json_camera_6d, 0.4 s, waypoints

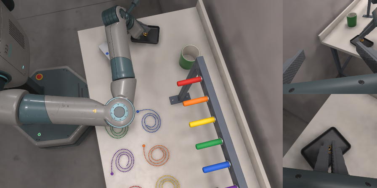R 20 -292 1121, 45 -8 89, 61 76 -24, 6. L -89 -642 1003, 73 62 28, -60 79 -15, 128. Camera 1051, 0 -30 -95
{"right": {"position": [0.020, -0.292, 1.121], "rotation": [0.654, -0.644, -0.396, 0.605, 0.760, -0.237], "gripper": 0.006}, "left": {"position": [-0.089, -0.642, 1.003], "rotation": [0.315, 0.061, -0.947, -0.600, 0.786, -0.150], "gripper": 0.128}}

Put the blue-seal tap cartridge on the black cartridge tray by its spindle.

{"right": {"position": [0.020, -0.290, 1.129], "rotation": [0.655, -0.645, -0.394, 0.605, 0.760, -0.237], "gripper": 0.000}, "left": {"position": [-0.089, -0.642, 1.003], "rotation": [0.314, 0.062, -0.947, -0.600, 0.786, -0.148], "gripper": 0.128}}
